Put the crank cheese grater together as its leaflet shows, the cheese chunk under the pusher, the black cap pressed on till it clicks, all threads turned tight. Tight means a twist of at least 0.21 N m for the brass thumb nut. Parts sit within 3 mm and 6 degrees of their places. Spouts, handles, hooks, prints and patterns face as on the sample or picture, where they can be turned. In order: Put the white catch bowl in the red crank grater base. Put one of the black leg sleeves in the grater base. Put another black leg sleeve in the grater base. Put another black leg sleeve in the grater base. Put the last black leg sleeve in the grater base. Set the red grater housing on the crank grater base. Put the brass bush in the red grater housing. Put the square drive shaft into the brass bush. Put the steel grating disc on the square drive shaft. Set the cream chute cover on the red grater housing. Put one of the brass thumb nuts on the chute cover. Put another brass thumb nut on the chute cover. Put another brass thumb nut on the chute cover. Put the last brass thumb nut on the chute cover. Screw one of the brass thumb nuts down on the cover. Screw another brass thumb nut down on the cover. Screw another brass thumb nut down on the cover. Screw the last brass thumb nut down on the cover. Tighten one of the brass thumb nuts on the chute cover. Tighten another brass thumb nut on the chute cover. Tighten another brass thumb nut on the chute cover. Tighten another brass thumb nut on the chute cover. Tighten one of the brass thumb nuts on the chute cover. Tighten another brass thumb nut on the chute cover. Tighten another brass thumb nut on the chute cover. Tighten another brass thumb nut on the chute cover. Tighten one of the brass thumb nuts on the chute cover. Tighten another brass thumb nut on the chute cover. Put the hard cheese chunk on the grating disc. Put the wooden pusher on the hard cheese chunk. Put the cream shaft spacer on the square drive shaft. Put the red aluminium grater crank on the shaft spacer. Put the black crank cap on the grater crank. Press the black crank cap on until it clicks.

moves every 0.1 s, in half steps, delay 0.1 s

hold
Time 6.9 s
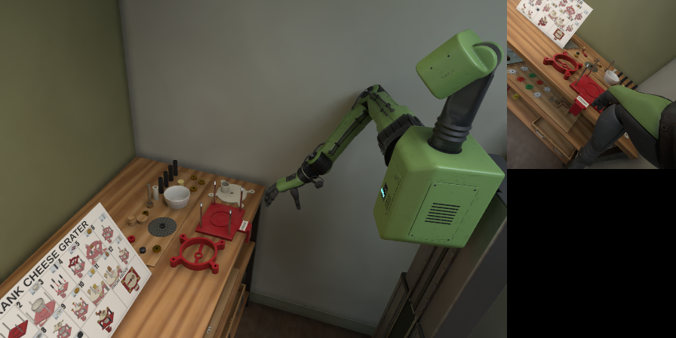C534 R545714516500600500400500509096t515488623i521606624m504606625r487607622e615615544

E495493
E484478
E476465
E477466
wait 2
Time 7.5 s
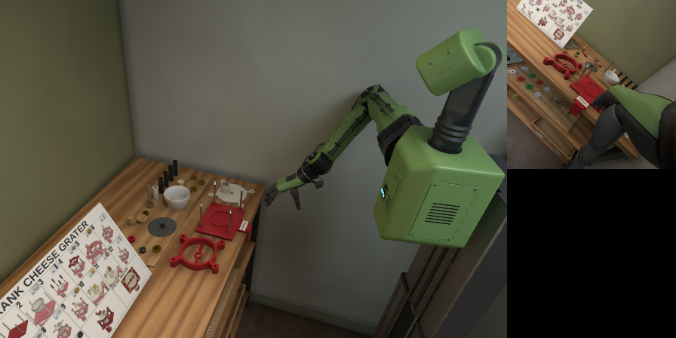C534 R545714516500600500400500509096t515488623i521606624m504606625r487607622e615615544

hold
hold
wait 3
R500498500500504500500
R500494500500508500500
R500492497501512499500
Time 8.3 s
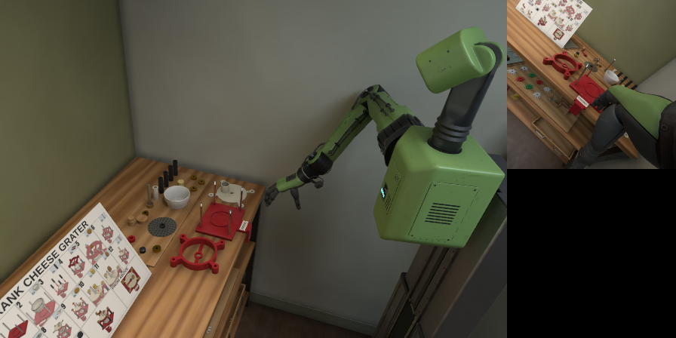C534 R545713516500600500401500511096t515488623i521606624m504606625r487607622e615615544

R500488497501516499500
R500478492503522500500
R499466486504526501500
R494454483506528503500
R487444488507530507500
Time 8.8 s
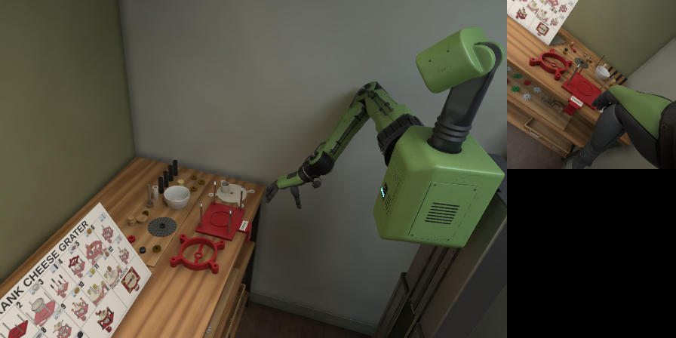C534 R545707514500600502405499530096t515488623i521606624m504606625r487607622e608610545

R475440504510528512500
R463440523513526518500
R458442537516524521500
R456442544515524522500
R457440547515522522500
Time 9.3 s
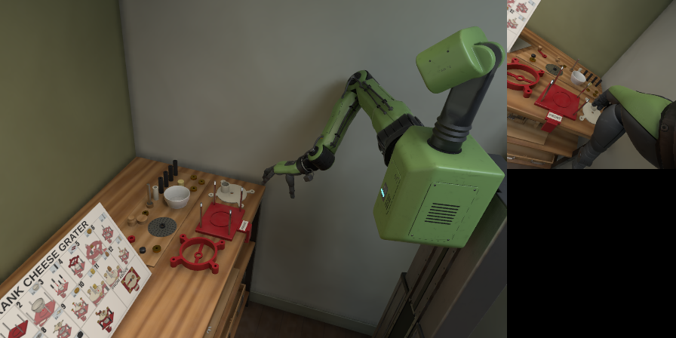C534 R536692519488598515416482551096t515488623i521606624m504606625r487607622e598601544

R459438547516522523500
R468440547515524522500
R475442548514524524500
R489448550514526521500
R503458549512528517500
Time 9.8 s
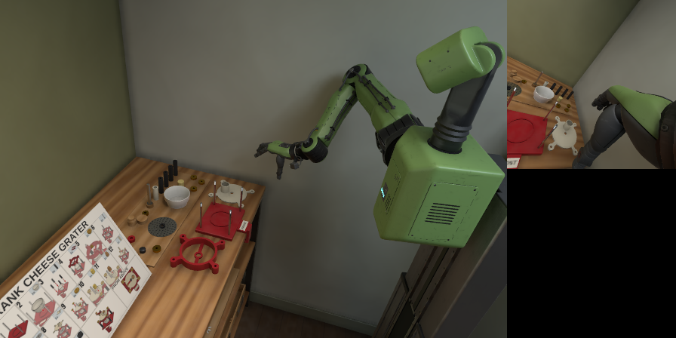C534 R527676532473591532435459564096t515488623i521606624m504606625r487607622e599600544

R522474547509532511500
R537492542505534507500
R549510535500534500500
R555522526498534496500
R557530515495534493500
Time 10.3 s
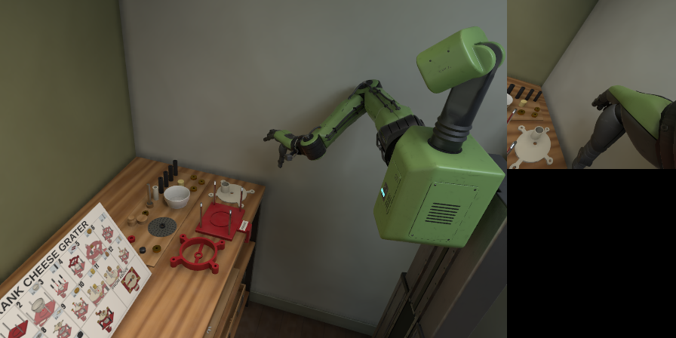C534 R536673544479588543459452578096t515488623i521606624m504606625r487607622e614618544

R557536503493534490500
R553542492488532489500
R550544484487528488500
R546540483487524488500
R542536484490520490500
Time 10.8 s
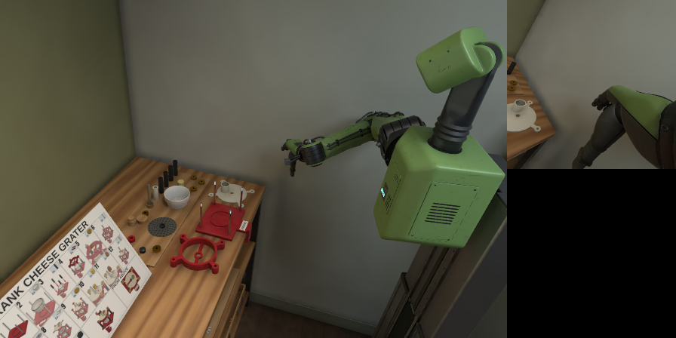C534 R551684543499593537480463591096t515488623i521606624m504606625r487607622e622641535

R534528496495516493500
R530520506500512497500
R517508508503508500500
R506502503
hold
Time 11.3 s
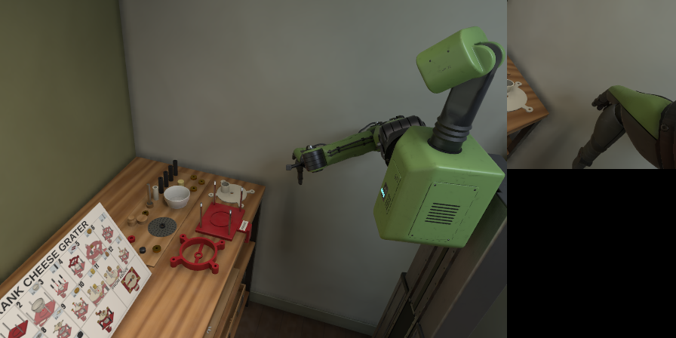C534 R559689542507594535489466593096t515488623i521606624m504606625r487607622e625643533

R499500499500500500500
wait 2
Rt500499500i500502500
Rt500493497i500508496m500504498r500502499
Rt498485492i500516491m500512493r500509495
Rt500480488i500518488m500520487r500513492
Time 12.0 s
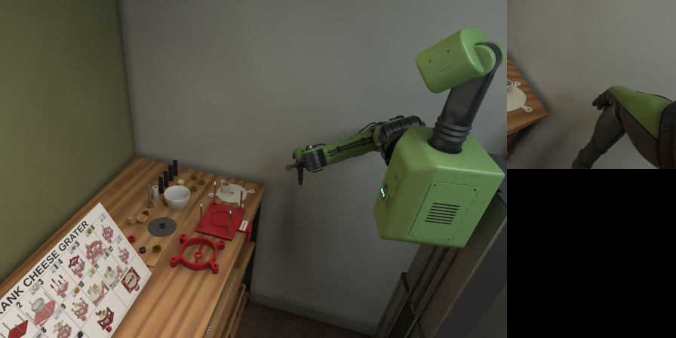C534 R558689542507594535489466594096t515484622i521609623m504609624r487608621e625644533

Rt500483487i500518486m500519486r500520486
Rt499490491i500511490
Rt500496494i500506493r500509492
Rm500502498r500504496
hold
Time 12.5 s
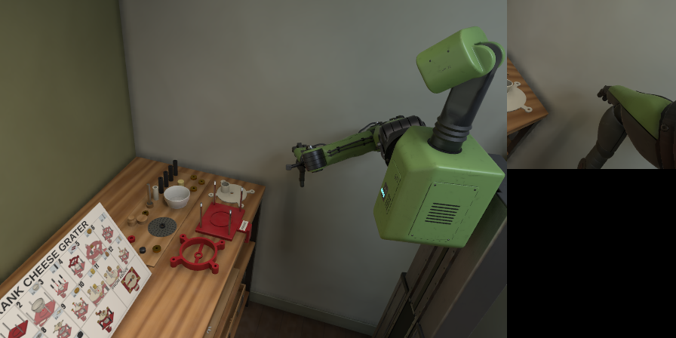C534 R558689542507594535489466594096t515464606i521629607m504630609r487630605e625644533

B500500504
B500500514
B500500530
R496500499 B500500546
B500500558
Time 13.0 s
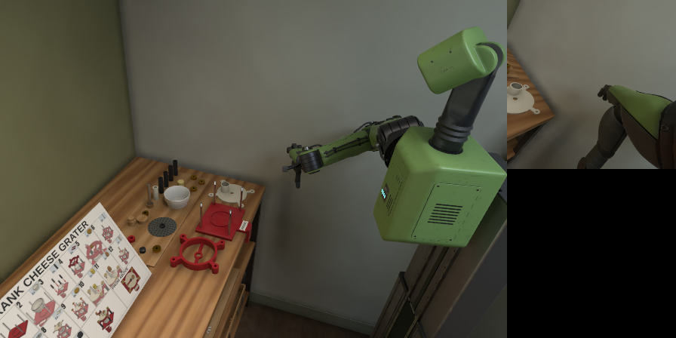C534 R551689539505594535484466593096t515464606i521629607m504631608r487631604e620644533

B500500567
R499498498 B500500571
B500500571
B500500568
B500500561
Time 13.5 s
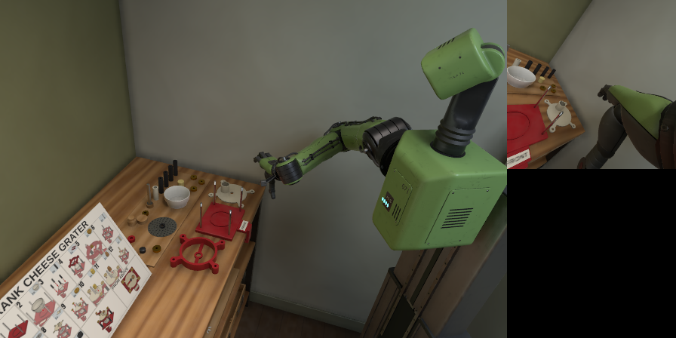C534 R520689515495594535459466585096t515464606i521629607m504631608r487631604e586644528

B500500551
R502500499 B500500537
B500500522
R503500501
R503502503
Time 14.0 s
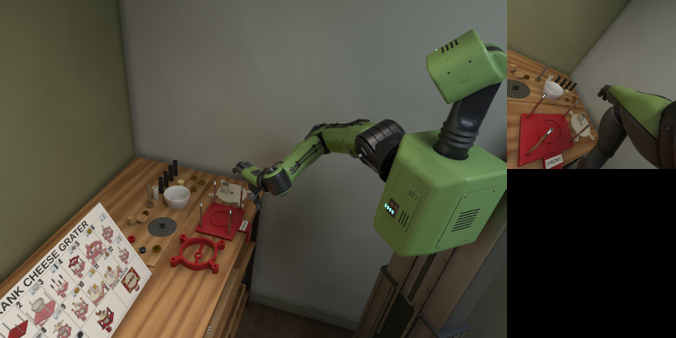C534 R509689502491594534449466579096t515464606i521629607m504631608r487631604e572644523

R503502501
hold
hold
hold
B505500500
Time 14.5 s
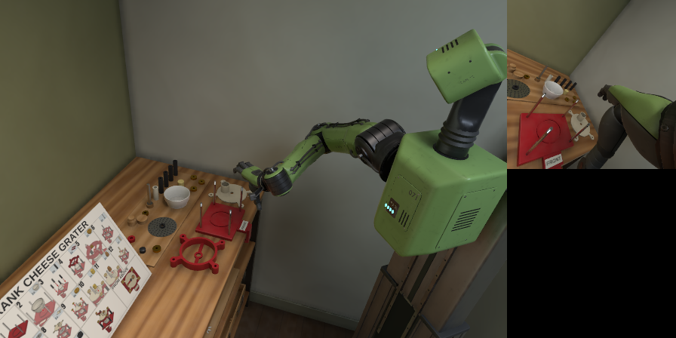C534 R509690503491594534449466579096t515464606i521629607m504631608r487631604e573644524

B515500500
B529500499
B541500498
B551500498
B558500497
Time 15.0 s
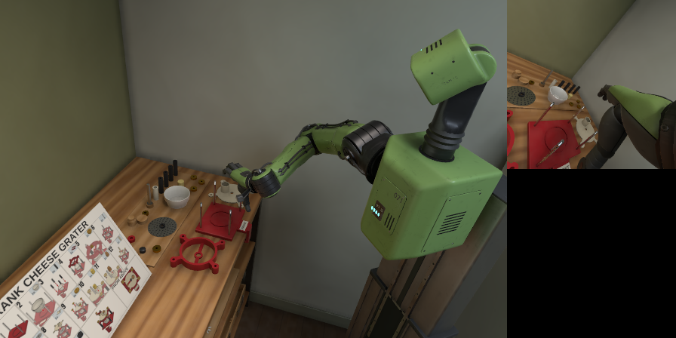C534 R494689497491594534450466580096t515464606i521629607m504631608r487631604e558644518

B562500497
B564500497
B563500497
B559500497
B552500497
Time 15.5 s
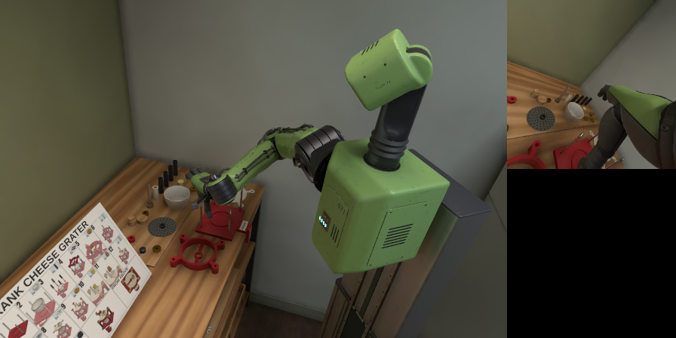C534 R466690488492594534450466580096t515464606i521629607m504631608r487631604e533644509

B542500498
B530500498
B517500499
B506500496
B500500485
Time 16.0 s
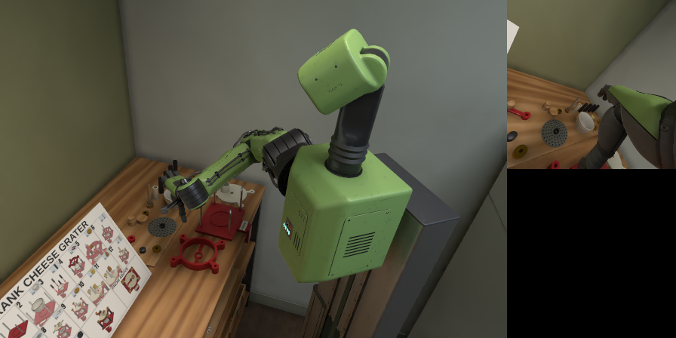C534 R451690483492594534451466580096t515464606i521629607m504631608r487631604e515644502

B499500467
R503500503 B500500451
B500500442
B500500443
B500500451
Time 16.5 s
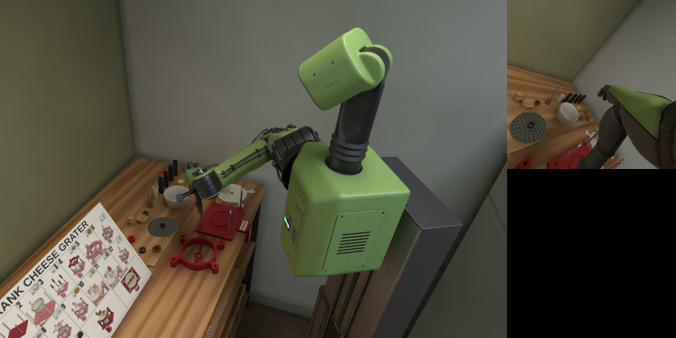C534 R466690499497594535464466587096t515464606i521629607m504631608r487631604e530643508

B501500466
B500500485
R495500496
hold
hold
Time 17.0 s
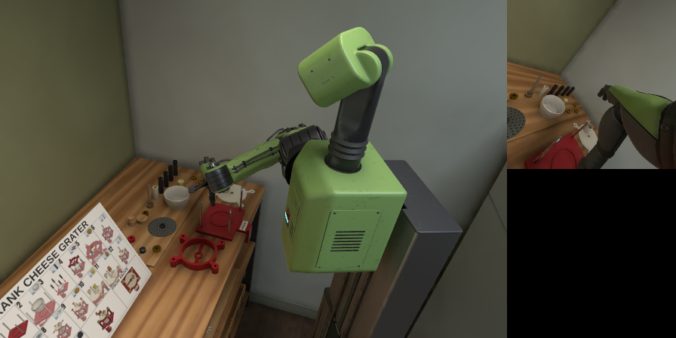C534 R475690506500594535471466590096t515464606i521629607m504631608r487631604e542644510

hold
hold
hold
R489504513501504502500t500503504i500496504m500495504r500496504
R476508528501510504500t500511510i500489510m500488510r500488510
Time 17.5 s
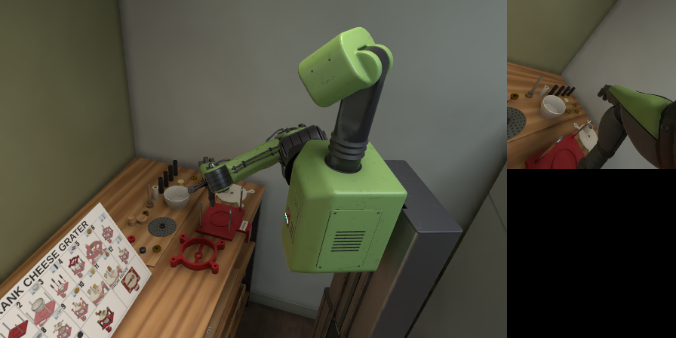C534 R474690507500594535472466590096t515464607i521629608m504630609r487630605e541644510

R463512544500516507500t500511509i500489509m500488509r500487510
R452516560500522507500t500510507i500492506r500494504
R445518574499526508500t500507504i500494504m500495504r500495503
R444522583498528511500t500502501i500497501m500499500
R448524585495530511500t500493496i500498502m500498502
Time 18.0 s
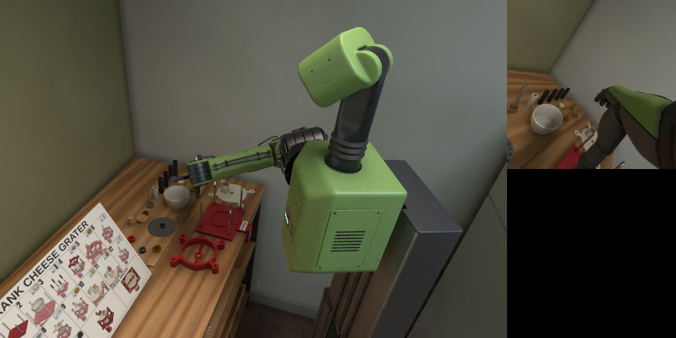C534 R461695523501594534494466594096t515478618i521615618m504617619r487617615e534652505

R454526580493530510500t500498499m500499501r500499501
R458528572490530510500t500501501
R464530566489528508500i500499500
R467534556486526508500t500504502i500498500m500499500
R470536547485524506500t501500500i500500499
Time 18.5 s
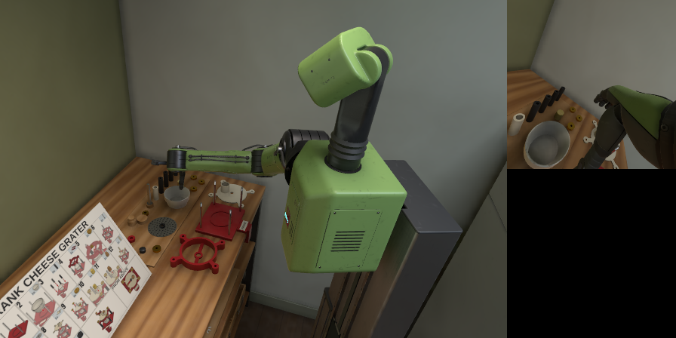C534 R450703542502597524522477595096t515478618i521614619m504616620r487616616e518658498

R472540533482524506500t501501500i500501500
R474542522482522506500
R473544507479520505500t500501500
R473546497480514502500
R480550490484502502500
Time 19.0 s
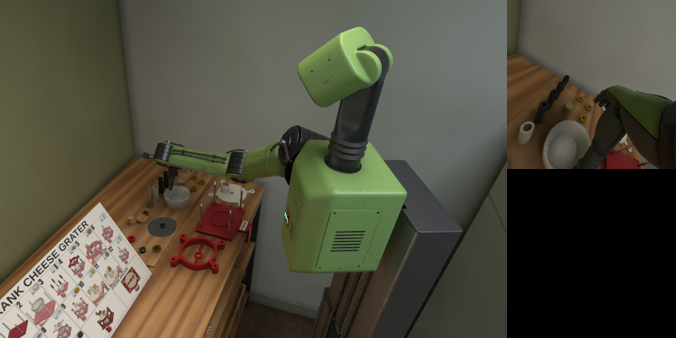C534 R443714546501600507539493592096t516479618i521615619m504615620r487616616e503658492

R487550489491492501500
R495540494496488501500
R499528498498488501500
R500514500500492500500
R500504500
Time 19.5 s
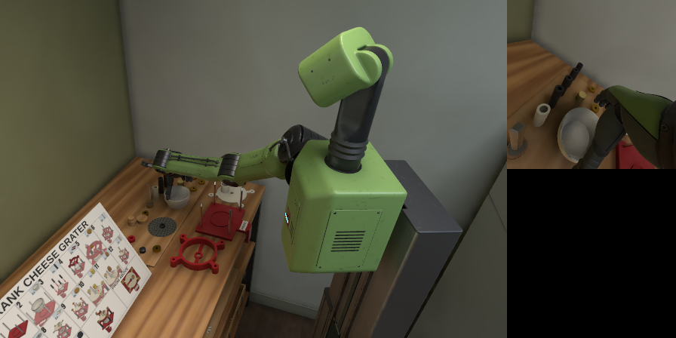C534 R441725544500600500532500595096t515479618i521615619m504615620r487616616e498658487

R500500500
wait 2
R499508498500496500500
R499516498501492502500
R500522497501488502500
R500524497500486500500
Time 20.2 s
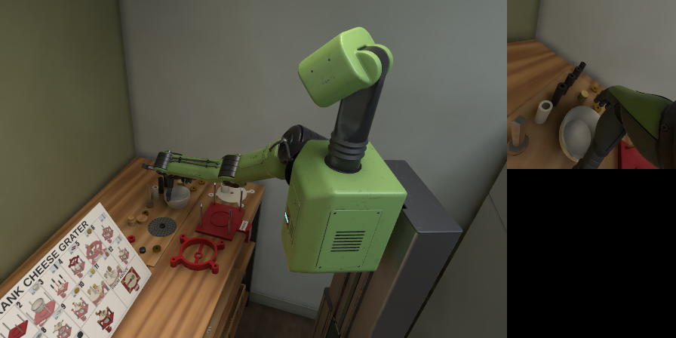C534 R441727544500600500528500596096t515479618i521615619m504615620r487616616e499659487

R500520497500488500500
R500516500500490500500
R498510501500492500500
R500508500
R499504498500498500500
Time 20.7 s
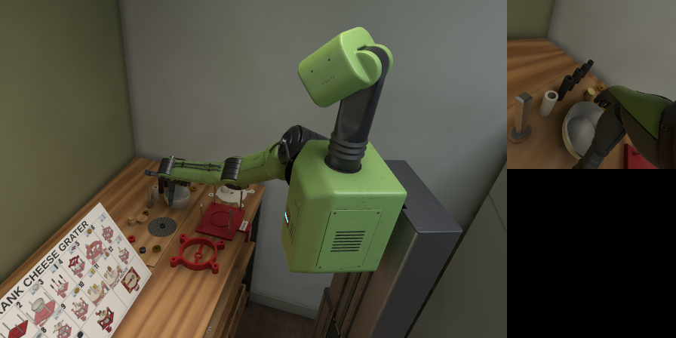C534 R441731544500600500519500598096t515479618i521615619m504615620r487616616e500661486

hold
hold
Rt500503502i500494503m500496502r500496503
Rt500504503i500493504m500496503r500495503
Ri500494504m500496503r500494503
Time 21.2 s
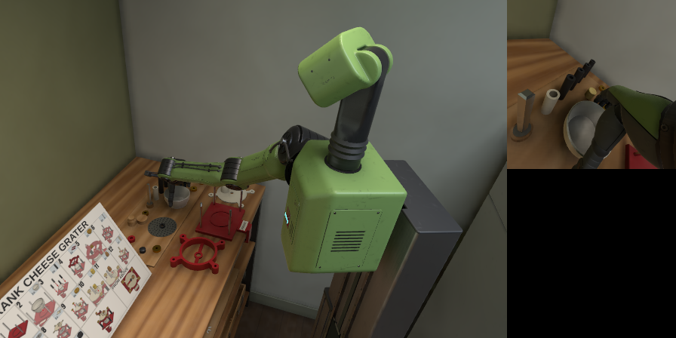C534 R441732543500600500518500598096t515480619i521612621m504613621r487614618e500661486

Rt500503502i500494503m500496503r500494503
Rt500505503i500493503m500495503r500495502
Ri500498501m500494502r500496502
Rt500501500m500494501r500496501
Rm500495500r500494500
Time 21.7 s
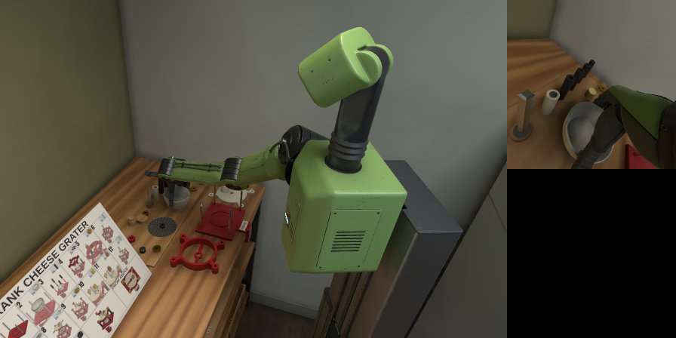C534 R440731543500600500518500598096t515484622i521607624m504604626r488605622e500660486

Rt500500499m500496499
Rm500496499r500496500
Rm500495500r500495500
Rt500499500m500494500r500495500
Rm500499501r500498500
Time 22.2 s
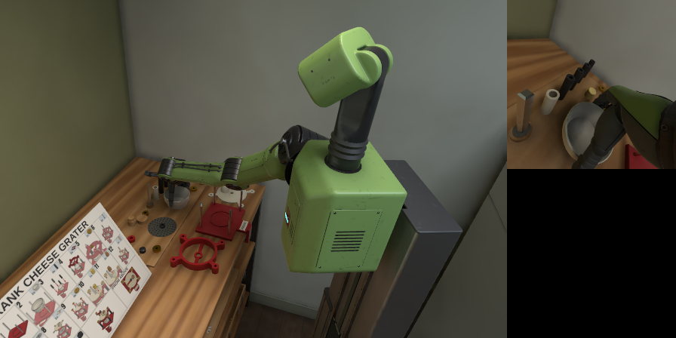C534 R441732544500600500518500598096t515483620i521606624m504598625r488597622e500661486

R500500500t500507502i500496501m500499500
Rt500515503i500492502m500498500
Rt500518504i500491503m500495500
Ri500490503m500494500
Rt499513503
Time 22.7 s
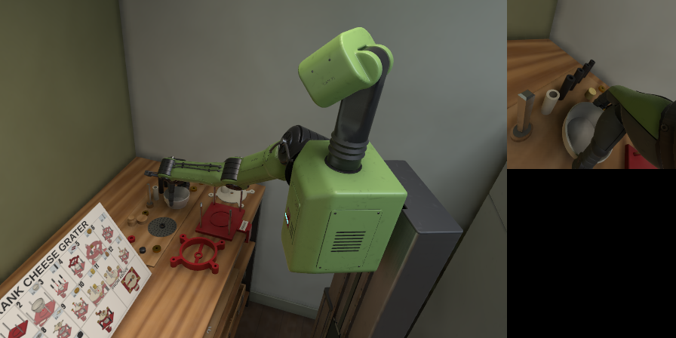C534 R441731543500600500518500598096t515487622i521604625m504599625r488597622e500661486

Rm500493500
hold
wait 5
R502498499500502500500
R502494499500504500500
R501488502500508500500
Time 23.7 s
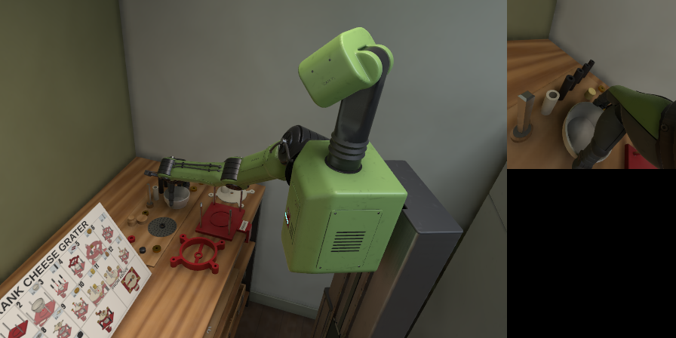C534 R441731543500600500520500598096t515487622i521604625m504599625r488597622e500661486

R500480500500512500500
R502468499500516500500
R496458495500520500500
R484442482500518500500t500512502i498490503m501491501
R470432465500508503500
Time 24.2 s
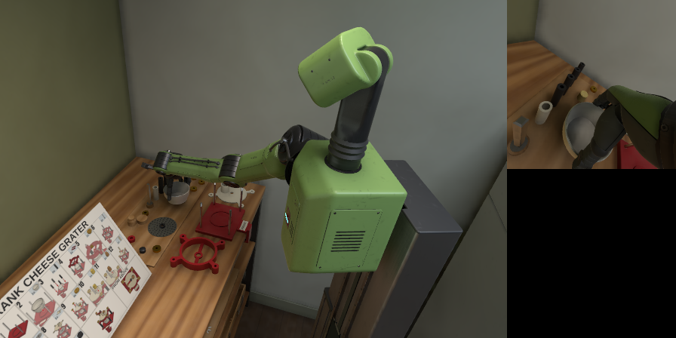C534 R439722542500600500534500594096t515488622i521604625m503600625r488597622e498658487

R460438445500490503500
R456452428500472503500
R459462416500464503500t498510501i499489503
R464462413501464504500
R472462409501464504500
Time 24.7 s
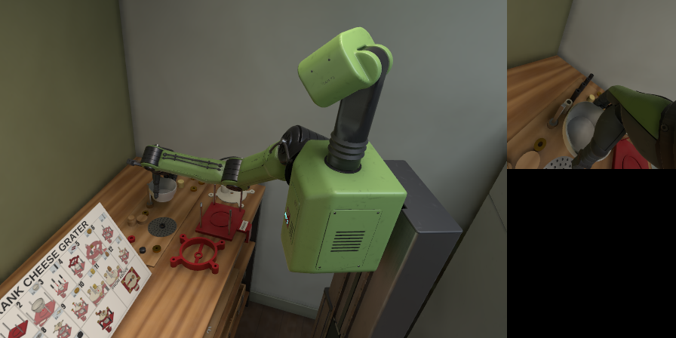C534 R429708523496600500512500599096t516489623i521605624m503600626r488597622e501663485

R479460406501464504500t497509501i500488503m502489500r500499500
R489458402501464504500
R496456402501464504500
R506456402501464504500i499489503r500497500
R515456401501464504500
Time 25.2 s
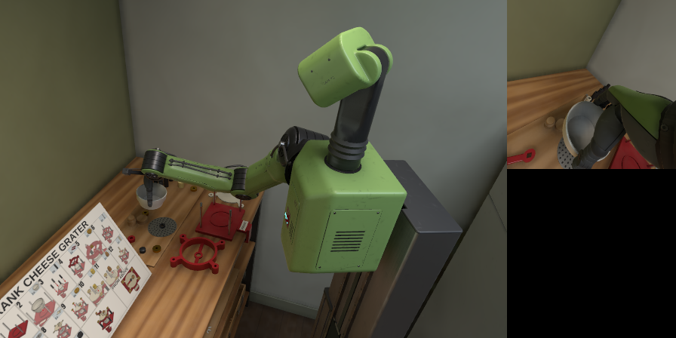C534 R427697498492600499479499598096t516489623i521604625m505600626r488597622e508669482

R524454404499466506500
R530454409500468507500
R533460419501470504500
R531466433501474504500
R525474450501480504500t497508501i499488503r500499501
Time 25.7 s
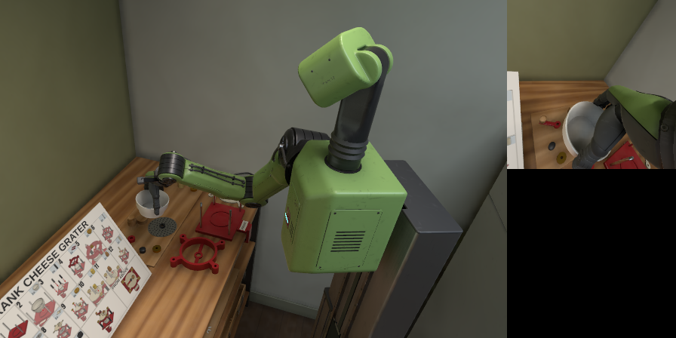C534 R435685476487599498452496588096t516489623i521605625m504600626r488596621e515673480

R519482464500486503500
R510490480r500497500
hold
hold
Rr500499500
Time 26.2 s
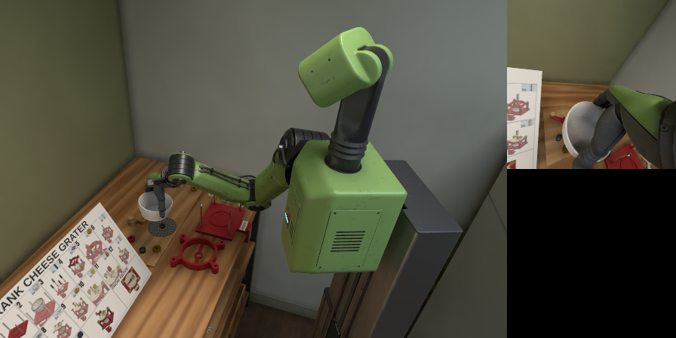C534 R438683472486599497447495585096t515488623i521604625m505600626r487596621e516674479

hold
hold
B500500497
B500500487
B500500473
B500500458
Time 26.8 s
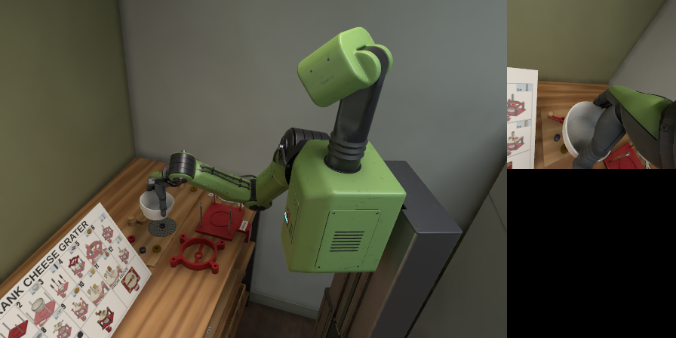C534 R440683476486599497450495587096t515488623i521604625m505600626r487596621e519674480

R504500502 B500500446
B500500437
B500500430
B500500426
B500500425
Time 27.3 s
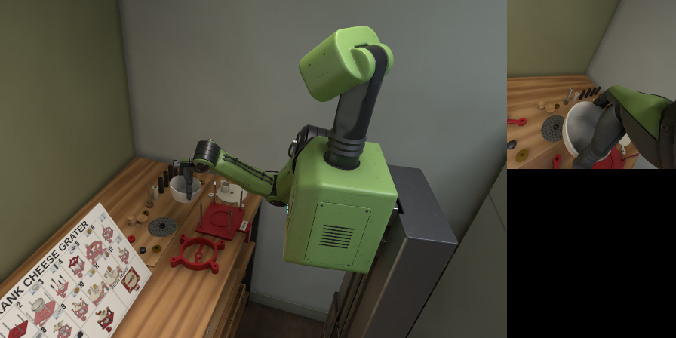C534 R463683502486599501472495596096t515488623i521604625m505600626r487596621e541674487

B500500428
B500500432
Rt498508501i498489503m500490500r501498501 B500500439
B500500450
B500500463
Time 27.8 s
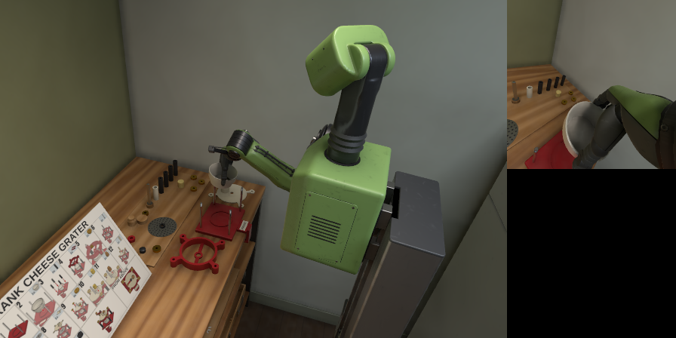C534 R492683522486599504495495600096t515488623i521605625m504600626r488596622e564674489

B500500476
hold
R496498498
hold
hold
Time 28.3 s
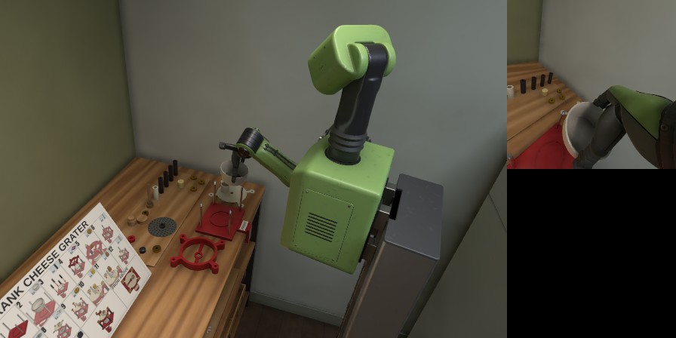C534 R497683524486599504500495600096t515488622i521604625m504600626r488596622e568674489

R502500501
hold
R500500500
hold
hold
R504504495502496496500
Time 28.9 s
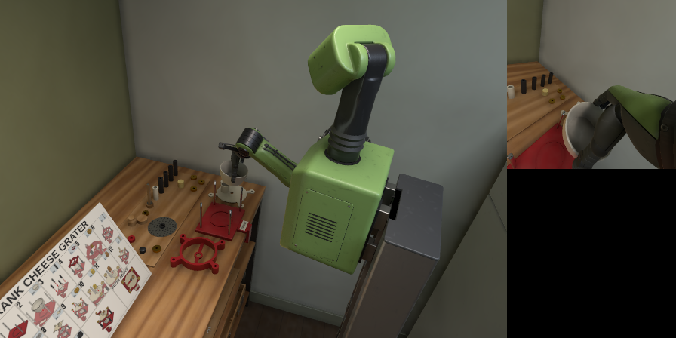C534 R497683524486599505499495600096t515488622i521604625m504600626r488596622e567674489

R511510489500492494500
R518516483502486490500
R521522481501482487500
R523528477502478484500
R521534476501474483500
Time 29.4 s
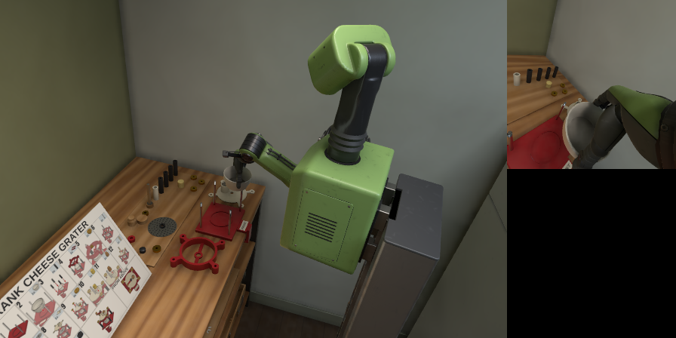C534 R502688520496600505485495599096t515488622i521604625m504600626r488596622e573675486

R502548484499472487500
R480562496497472490500
R459574509495474496500
R446580515496478500500i499487503m501491500r500498500
R445582512495478502500
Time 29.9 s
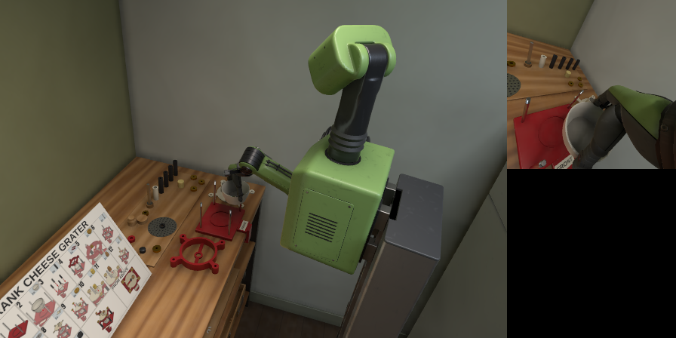C534 R496705520503600502462499592096t515488622i521604625m504600626r488596622e574680479

R450580505497480503500
R462574502497482503500
R477566499498486504500
R489552500499490502500
R498538499499494502500
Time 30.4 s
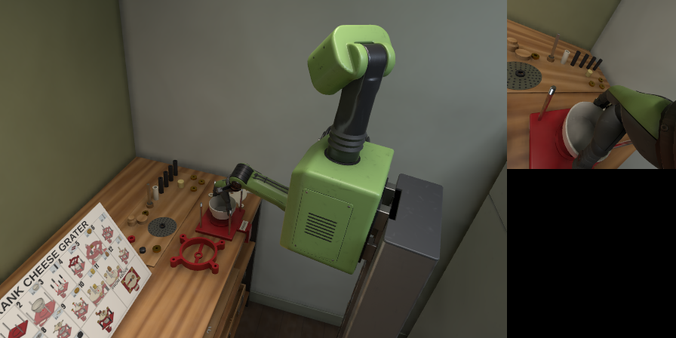C534 R488724521501600500448501585096t515488622i521603625m504600626r488596622e569683472

R500518500
hold
hold
Ri499490503
hold
hold
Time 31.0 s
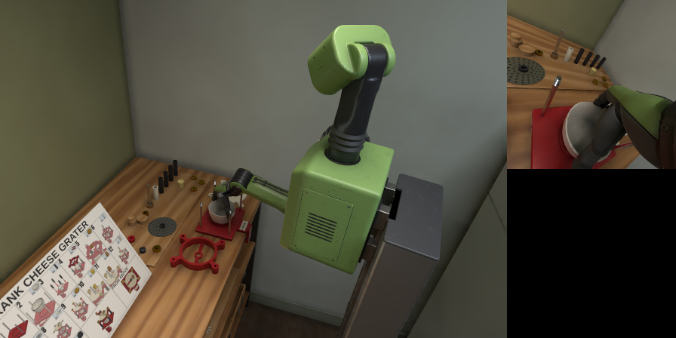C534 R487726521500600500447500585096t515488622i521604625m504600626r488596622e569684472

R500504500500498500500
R498510499
R498512499500498500500
R498508499500498500500
R500504500
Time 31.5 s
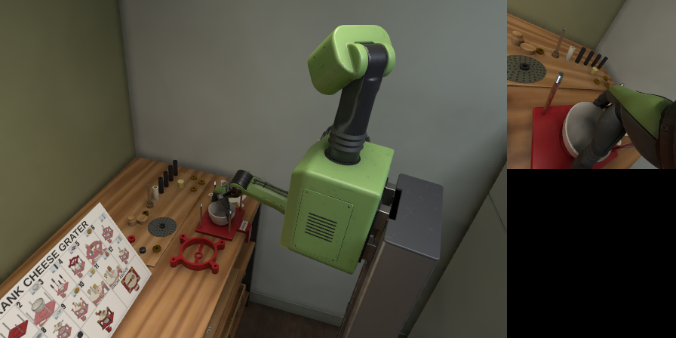C534 R487729521501600500446500584096t515488622i521604625m504600626r488596622e569684471

hold
R500500500
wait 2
Rt498509501i500488503m502491500
R500500500499502502500
R500502500498504504500
R500504500
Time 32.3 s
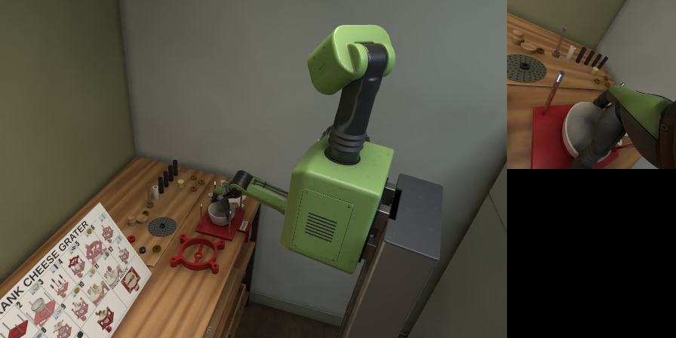C534 R487729521500600500446500584096t515488622i521604625m505600626r488596622e569684471

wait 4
Rt499504501i499494502m500495500r500499500
Rt501500500i500499500m500499500r500500501
Rt500499499i500501500m500502500r500502500
Rt500498498i500502499m500503500r500503500
Rt499497498i500503499m500504500r500504500
